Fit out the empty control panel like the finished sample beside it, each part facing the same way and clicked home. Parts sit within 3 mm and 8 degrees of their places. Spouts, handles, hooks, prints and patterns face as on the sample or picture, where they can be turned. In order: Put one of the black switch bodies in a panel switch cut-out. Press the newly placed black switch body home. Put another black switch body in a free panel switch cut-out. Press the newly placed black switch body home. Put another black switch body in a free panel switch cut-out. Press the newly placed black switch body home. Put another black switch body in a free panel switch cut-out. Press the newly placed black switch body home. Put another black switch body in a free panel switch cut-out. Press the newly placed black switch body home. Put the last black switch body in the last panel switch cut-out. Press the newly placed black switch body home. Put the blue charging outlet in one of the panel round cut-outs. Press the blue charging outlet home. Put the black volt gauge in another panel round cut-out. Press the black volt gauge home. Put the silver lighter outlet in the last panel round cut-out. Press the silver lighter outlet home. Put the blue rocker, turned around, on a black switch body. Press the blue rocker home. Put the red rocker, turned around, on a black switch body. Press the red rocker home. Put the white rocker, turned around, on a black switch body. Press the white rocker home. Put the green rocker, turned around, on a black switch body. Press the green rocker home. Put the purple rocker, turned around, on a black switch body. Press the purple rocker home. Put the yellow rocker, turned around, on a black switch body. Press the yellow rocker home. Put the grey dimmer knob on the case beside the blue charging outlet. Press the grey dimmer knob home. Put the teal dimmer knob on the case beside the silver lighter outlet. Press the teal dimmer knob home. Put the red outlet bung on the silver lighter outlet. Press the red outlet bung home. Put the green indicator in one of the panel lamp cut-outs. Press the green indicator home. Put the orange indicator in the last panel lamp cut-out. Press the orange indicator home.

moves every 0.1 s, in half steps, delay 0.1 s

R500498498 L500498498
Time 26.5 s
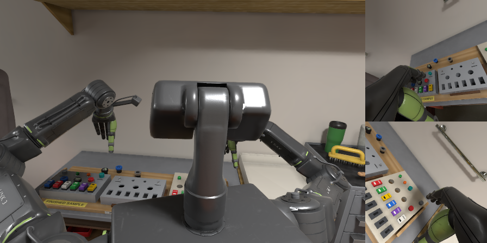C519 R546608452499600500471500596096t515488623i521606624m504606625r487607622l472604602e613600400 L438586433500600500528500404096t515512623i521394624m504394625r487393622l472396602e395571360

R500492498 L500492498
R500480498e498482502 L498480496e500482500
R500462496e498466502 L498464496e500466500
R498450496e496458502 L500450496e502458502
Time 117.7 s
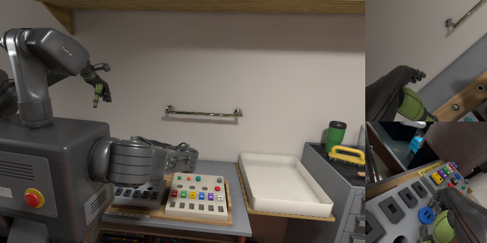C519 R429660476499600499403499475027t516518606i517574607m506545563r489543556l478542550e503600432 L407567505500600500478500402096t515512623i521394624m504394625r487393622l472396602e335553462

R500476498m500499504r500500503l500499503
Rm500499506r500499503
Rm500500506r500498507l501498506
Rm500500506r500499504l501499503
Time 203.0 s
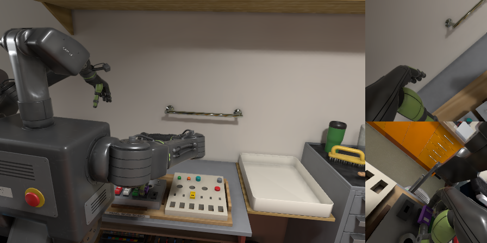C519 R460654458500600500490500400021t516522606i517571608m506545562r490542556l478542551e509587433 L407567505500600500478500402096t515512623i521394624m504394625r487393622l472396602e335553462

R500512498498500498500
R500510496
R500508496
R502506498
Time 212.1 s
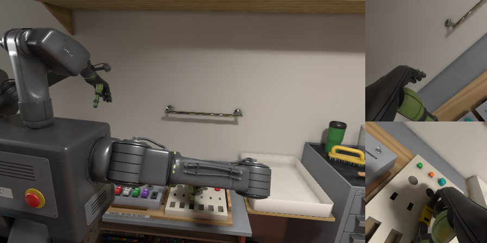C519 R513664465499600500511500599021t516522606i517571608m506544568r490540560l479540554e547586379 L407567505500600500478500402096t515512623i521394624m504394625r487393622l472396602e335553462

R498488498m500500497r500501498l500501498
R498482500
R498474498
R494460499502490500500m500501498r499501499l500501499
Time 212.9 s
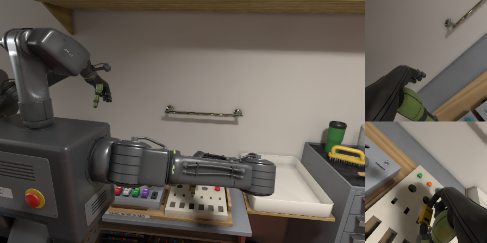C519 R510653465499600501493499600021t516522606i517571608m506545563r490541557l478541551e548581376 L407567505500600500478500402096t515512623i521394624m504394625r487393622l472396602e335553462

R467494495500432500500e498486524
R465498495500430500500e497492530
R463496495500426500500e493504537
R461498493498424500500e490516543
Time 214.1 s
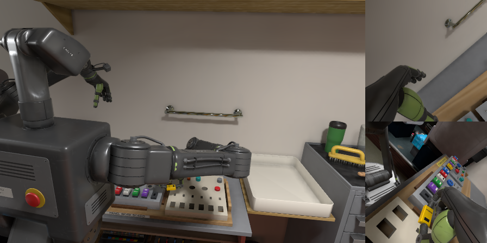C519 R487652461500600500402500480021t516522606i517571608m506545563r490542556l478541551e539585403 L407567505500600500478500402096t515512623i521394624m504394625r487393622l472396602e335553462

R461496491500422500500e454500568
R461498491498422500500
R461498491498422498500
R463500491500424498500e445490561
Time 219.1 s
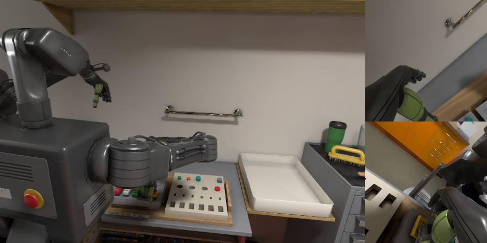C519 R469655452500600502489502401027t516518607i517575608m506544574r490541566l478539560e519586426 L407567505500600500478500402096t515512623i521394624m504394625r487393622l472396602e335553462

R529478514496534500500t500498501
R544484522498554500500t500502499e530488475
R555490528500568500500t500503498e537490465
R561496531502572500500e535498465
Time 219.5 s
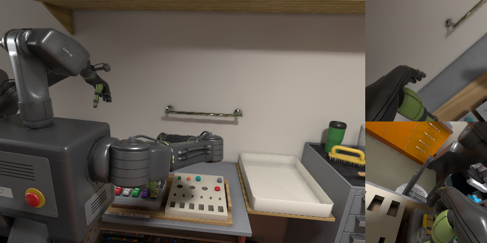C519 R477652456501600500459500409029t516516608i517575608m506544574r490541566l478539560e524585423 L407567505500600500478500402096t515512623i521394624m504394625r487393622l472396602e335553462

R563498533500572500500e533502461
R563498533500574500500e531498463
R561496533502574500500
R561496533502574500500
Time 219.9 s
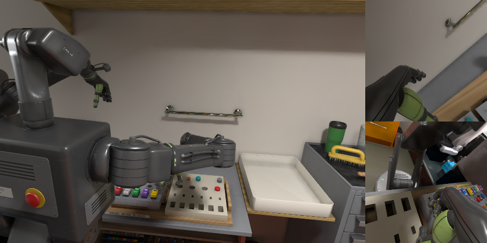C519 R490652464500600499417500445027t516518606i517575608m506544574r490541566l478539560e532584414 L407567505500600500478500402096t515512623i521394624m504394625r487393622l472396602e335553462

R561498531502574500500
R561498531502574500500
R561498533502574500500e519496468
R561498531500574500500e518492470
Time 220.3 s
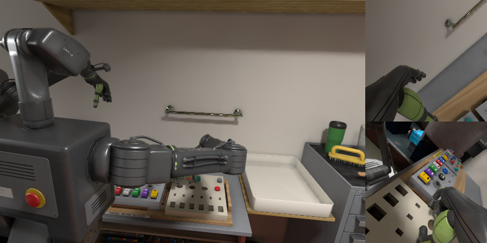C519 R504652472500600500400500499027t516518606i517575608m506544574r490541566l478539560e538584405 L407567505500600500478500402096t515512623i521394624m504394625r487393622l472396602e335553462

R561496531502574500500e517492468
R559498531502572500500
R559498529502572500500
R559498529502574498500
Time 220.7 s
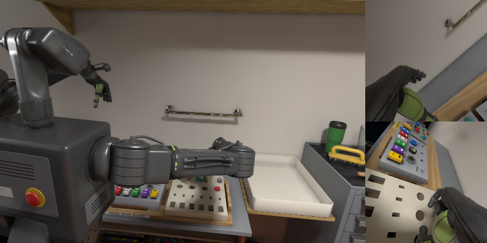C519 R518652480499600500415499552027t516518606i517575608m506544574r490541566l478539560e542582398 L407567505500600500478500402096t515512623i521394624m504394625r487393622l472396602e335552462

R559496531500574498500
R557496531500574500500e504482498
R559496531502574500500e502476504
R557496531502574498500
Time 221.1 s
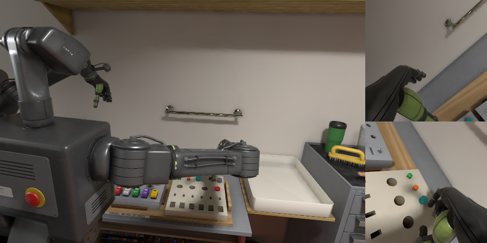C519 R531652487499600500457500590027t516518606i517575608m506544574r490541566l478539560e544580394 L407567505500600500478500402096t515512623i521394624m504394625r487393622l472396602e335552462

R555496530502574498500
R553502530502570500500
R549510528500564500500
R534520519500546498500
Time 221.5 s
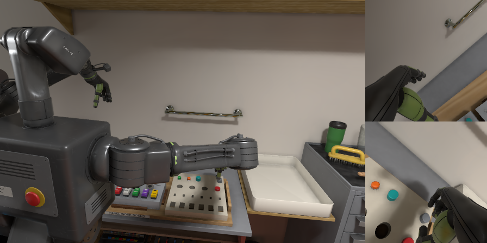C519 R544653494498600501509499600027t516518606i517575608m506544574r490541566l478539560e543576397 L407567505500600500478500402096t515512623i521394624m504394625r487393622l472396602e334552462

R519526510500526498500
R506520501500512498500
hold
R496498498
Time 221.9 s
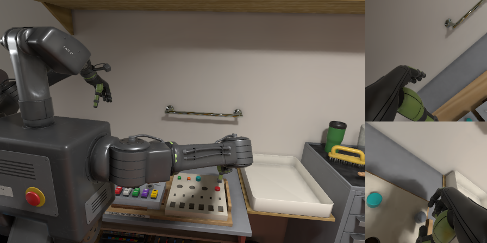C519 R548657496499600501527499596027t516518606i517575608m506544574r490541566l478539560e541577402 L407567505500600500478500402096t515512623i521394624m504394625r487393622l472396602e334552462

hold
Rt501503500i500496500
R498508498t501504500i500495500
R498520498t501504500
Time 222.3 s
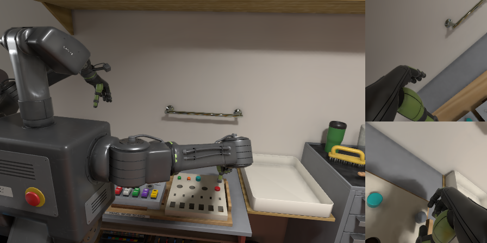C519 R548658497499600501527499596025t516519606i517573608m506544574r490541566l478539560e541577402 L407567505500600500478500402096t515512623i521394624m504394625r487393622l472396602e334552462

R498524498t500503500e491508517
R498520498t500502500e493510513
R498510500t500499500i501498500r500500499e495510506
Rt500499500i500499500r500499500e496506504
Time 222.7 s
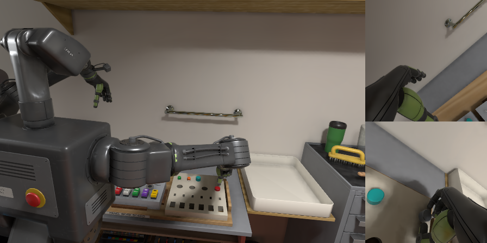C519 R548663497499600501527499596019t517523606i517570608m506544574r490541566l478539560e539579404 L407567505500600500478500402096t515512623i521394624m504394625r487393622l472396602e335553462

Rt500501500
Ri499501500
Rt500503500i500497500
Rt501505500i501495500
Rr500501500
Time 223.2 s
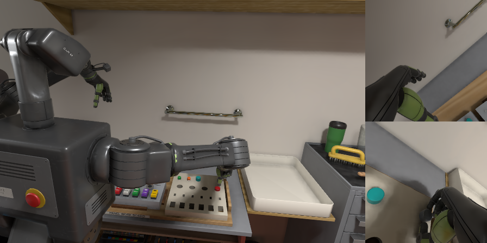C519 R548663497499600501527499596017t517524606i517568608m506544574r490540566l478539560e539580404 L407567505500600500478500402096t515512623i521394624m504394625r487393622l472396602e335553462

Ri501495500
Rt500498500i499500500
Rt500500499i500498499m500500499r500500499l501500499
R498498496t500504498i501496498m500500497r500500497l501500497
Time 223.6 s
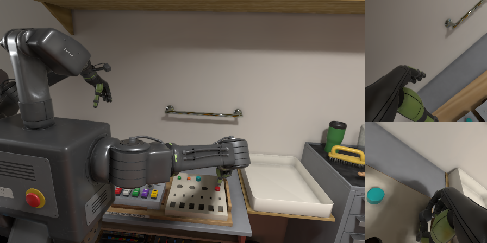C519 R548663497499600501527499596014t517526607i517565608m507544574r490541566l478539560e539580404 L407567505500600500478500402096t515512623i521394624m504394625r487393622l472396602e335553462

Rt500506498i501494497
Rm500500497r500500497l501500497
Rt501506499i501493498m500500497r500500497l501500497
Rm500500497
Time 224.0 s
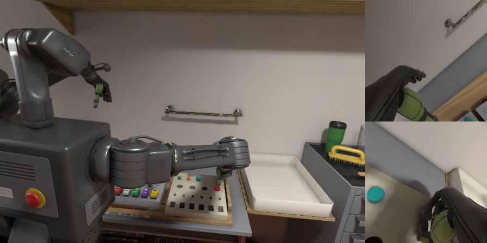C519 R548663497499600501527499596011t517528606i518564607m507544570r490540562l479539556e539580404 L407567505500600500478500402096t515512623i521394624m504394625r487393622l472396602e335553462

Rm500500497r500500497l500500498
Rt500506497i501493497m500500497l500500498
Rm500500497r499500497
R498496498
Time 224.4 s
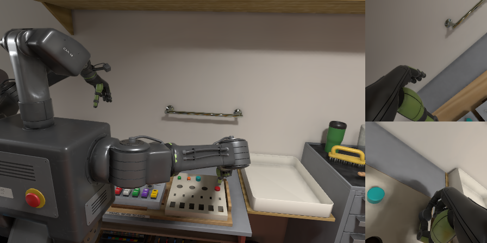C519 R548663496499600501527499596010t518529606i518564608m507544566r491540559l479539553e539580404 L407567505500600500478500402096t515512623i521394624m504394625r487393622l472396602e335553462

R498494498m500500497r500501498l500501499
R498488498
R496482498
R486468497m500501499r499501499l500501499
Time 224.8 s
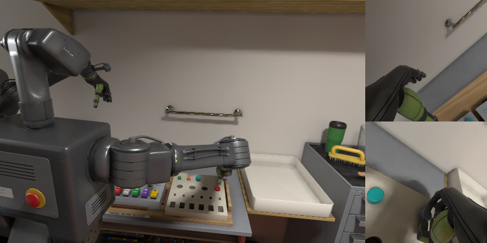C519 R548662497499600501527499596010t518529606i518564608m507544563r490541557l479540552e540579404 L407567505500600500478500402096t515512623i521394624m504394625r487393622l472396602e335553462

R470452497
R438454497
R403470494r500502499l500501499e500478502
R385484494e493490517
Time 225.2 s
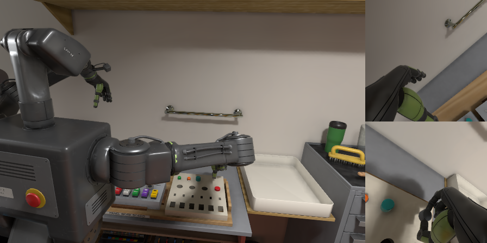C519 R538654496499600501527499596011t518529606i518564608m507545563r490542556l478541551e541575401 L407567505500600500478500402096t515512623i521394624m504394625r487393622l472396602e335553462

R379492494e488498525
R379498494
R379498494
R379498494
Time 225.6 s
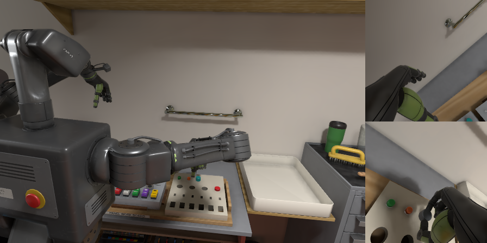C519 R512653494499600501527499596011t518529606i518564608m507545563r490543556l478542550e539574405 L407567505500600500478500402096t515512623i521394624m504394625r487393622l472396602e335553462

R381498494e468512547
R381500494e460510554
R379500494e453512558
R381500492e449510559
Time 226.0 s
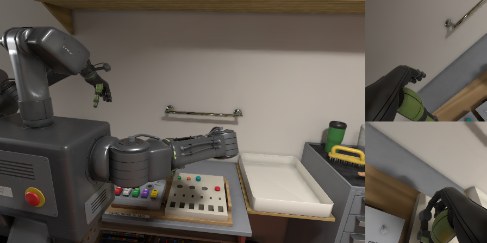C519 R486653493499600501527499596011t518529606i518564608m507545563r490543556l478542550e533576415 L407567505500600500478500402096t515512623i521394624m504394625r487393622l472396602e335552462

R381496494e441514559
R381498492e435516558
R381498492e426516556
R383500494e422514553
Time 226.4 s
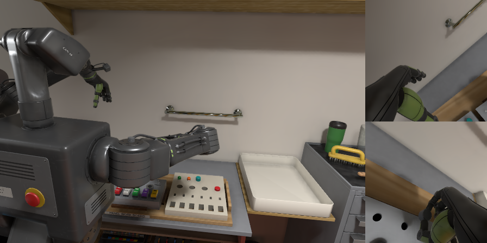C519 R460653491499600501527500596011t518529606i518564608m507545563r490543556l478542550e520580427 L407567505500600500478500402096t515512623i521394624m504394625r487393622l472396602e335553462

R381500494e414516549
R387500493e411516544
R395500493e413514535
R419502495
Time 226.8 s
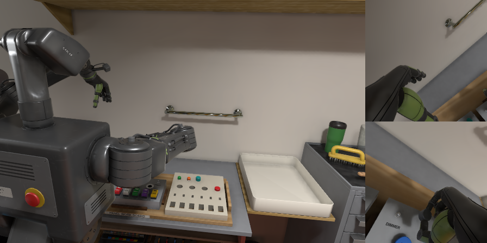C519 R435654489499600500527500596011t518529606i518564608m507545563r490543556l478542550e501583438 L407567505500600500478500402096t515512623i521394624m504394625r487393622l472396602e335553462

R448502496
R476502496
hold
R502498498
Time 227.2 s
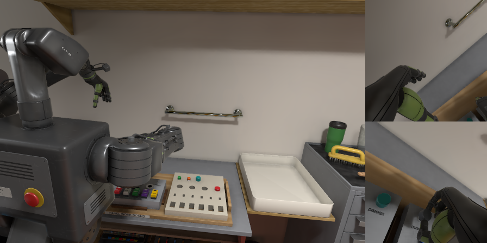C519 R424654489499600500527500596011t518529606i518564608m507545563r490543556l478542550e490585441 L407567505500600500478500402096t515512623i521394624m504394625r487393622l472396602e335553462

hold
hold
hold
hold
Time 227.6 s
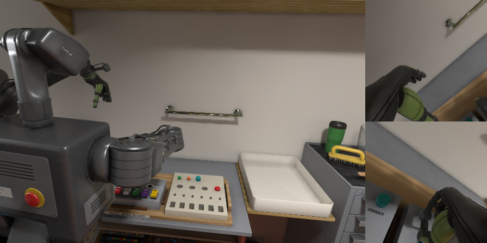C519 R424654489499600500527500596011t518529606i518564608m507545563r490543556l478542550e490585441 L407567505500600500478500402096t515512623i521394624m504394625r487393622l472396602e335553462

R504498498
hold
hold
hold
R502504496
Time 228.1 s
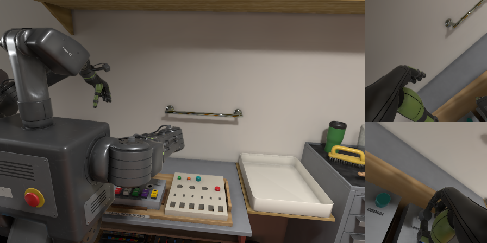C519 R425654489499600500527500596011t518529606i518564608m507545563r490543556l478542550e490585441 L407567505500600500478500402096t515512623i521394624m504394625r487393622l472396602e335553462

R502510496498500500500
R502512496
R502510498
R502510498
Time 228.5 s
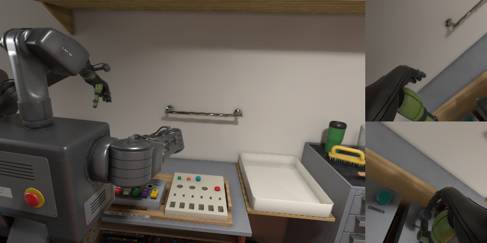C519 R425657488499600499527501596011t518529606i518564608m507545563r490543556l478542550e490587441 L407567505500600500478500402096t515512623i521394624m504394625r487393622l472396602e335553462

R502510498
R502506498
R502502498
hold
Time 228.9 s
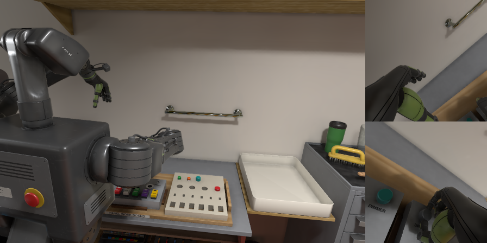C519 R425659488499600499527501596011t518529606i518564608m507545563r490543556l478542550e490588441 L407567505500600500478500402096t515512623i521394624m504394625r487393622l472396602e335553462

hold
Rt500502499i501496499
Rt500500501i500499500
Rt500498500i500502500
Rt499495501i499504500
Rt499495500i499504500
hold
Rt500499499i500502500m500499505r500498504l500499503
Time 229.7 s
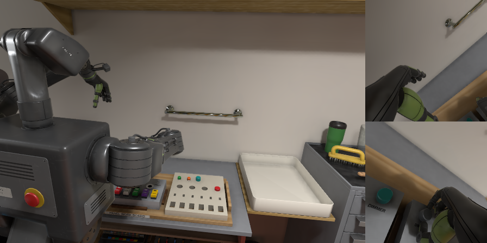C519 R425659488499600499527501596017t517525607i517568608m507545563r490543556l478542550e490588441 L407567505500600500478500402096t515512623i521394624m504394625r487393622l472396602e335553462

R500496498m500498507
Rm500498507r500498507l501498506
Rm500500506r500500504l501499503
R502488498m500501505r500500504l501498503
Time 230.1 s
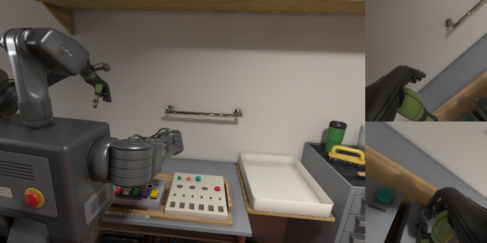C519 R425659489499600499527501596018t517523606i517570608m507543569r490541560l478540554e489588441 L407567505500600500478500402096t515512623i521394624m504394625r487393622l472396602e335553462

R502472498l501499503
R502470506r500500502
R504482518r500500502
R504494522502500500500e496492502
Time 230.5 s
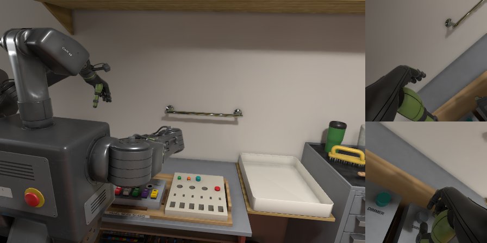C519 R425655489499600499527501596019t517523606i517570608m507544574r490541564l479539558e490586441 L407567505500600500478500402096t515512623i521394624m504394625r487393622l472396602e335553462

R502502518r500499501l500500501e492496503
R501510508
R502518500
R504520496
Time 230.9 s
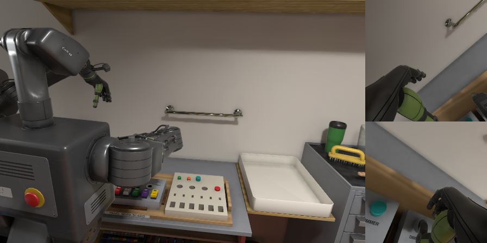C519 R425656493499600500526500596018t517524606i517570608m507544574r490540566l479539559e489586442 L407567505500600500478500402096t515512623i521394624m504394625r487393622l472396602e335553462

R504526496t500500502
R506528498
R508530497t501498504
Rt502497505
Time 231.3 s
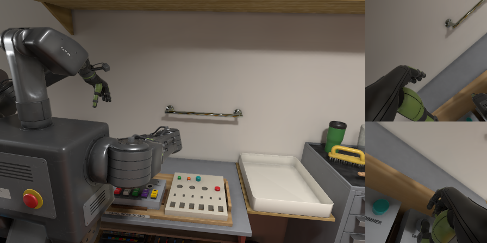C519 R424657493499600500526500597016t515526603i517570608m507544574r490540566l479539560e488587442 L407567504500600500478500402096t515512623i521394624m504394625r487393622l472396602e335553462

R510528497t502497506
Rt503496506
Rt503496507
Rt503495507
R508530497t503495508
Rt503494508
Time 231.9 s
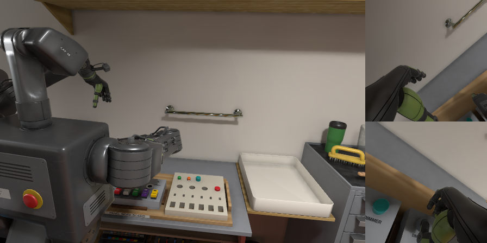C519 R424657493499600500526501597016t516526604i517570608m507544574r490540566l479539560e488587441 L407567504500600500478500402096t515512623i521394624m504394625r487393622l472396602e335553462

R508518495
R508496495
R520484496502498500500t503494506
R546480496504496500500t501494504e547478490
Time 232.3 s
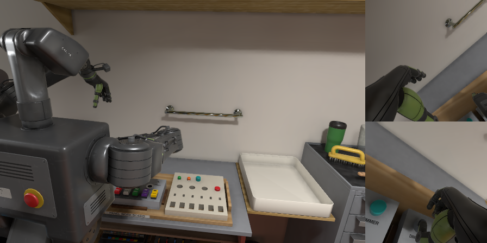C519 R425655493499600499526501596018t519524609i517570608m507544574r490540566l479539560e489586442 L407567505500600500478500402096t515512623i521394624m504394625r487393622l472396602e335553462

R578482495504492500500t499496501e569472482
R600488498502490500500t498502497
R612494501500488500500t498504496
R615496502500488500500t498504496
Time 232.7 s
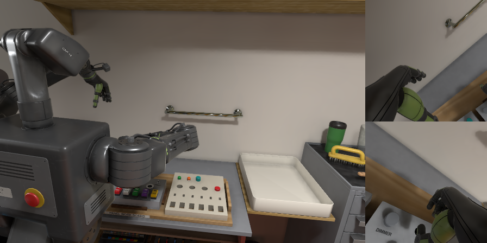C519 R443653494499600501520500598021t518521610i517570608m507544574r490540566l479539560e503582438 L407567505500600500478500402096t515512623i521394624m504394625r487393622l472396602e335553462

R615496502500488500500e582482447
R615498502500488500500e574478446
R615498502500488500500e566484444
R617498502500488500500e558484445
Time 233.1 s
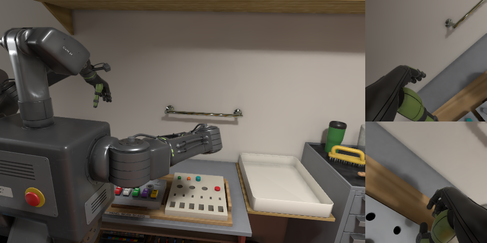C519 R468653495499600501511500599018t517524607i517570608m507544574r490540566l479539560e522578426 L407567505500600500478500402096t515512623i521394624m504394625r487393622l472396602e335552462

R615496502500488500500
R615496502500488500500
R615498502500488500500
R613498503500488500500e525482466
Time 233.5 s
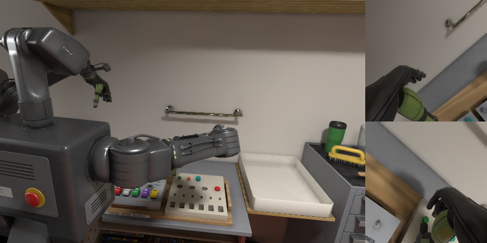C519 R494652497499600500502500600018t517524607i517570608m507544574r490540566l479539560e534575414 L407567505500600500478500402096t515512623i521394624m504394625r487393622l472396602e335552462

R609502503500490500500
R600506502500490500500
R578514501500492498500
R546524500500494498500
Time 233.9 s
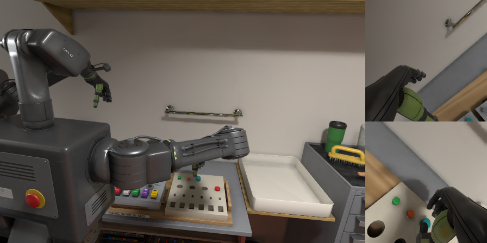C519 R517654498498600500494499600018t517524607i517570608m507544574r490540566l479539560e538572407 L407567505500600500478500402096t515512623i521394624m504394625r487393622l472396602e335553462

R518522498
R504510498
hold
R496496498
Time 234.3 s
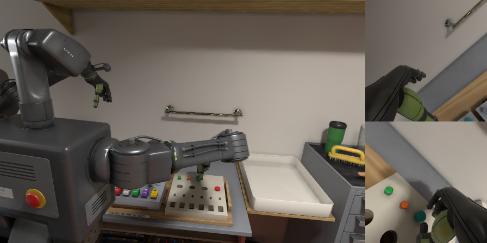C519 R522658499499600500492500600018t517524607i517570608m507544574r490540566l479539560e538575407 L407567505500600500478500402096t515512623i521394624m504394625r487393622l472396602e335553462

hold
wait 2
R494498499
hold
hold
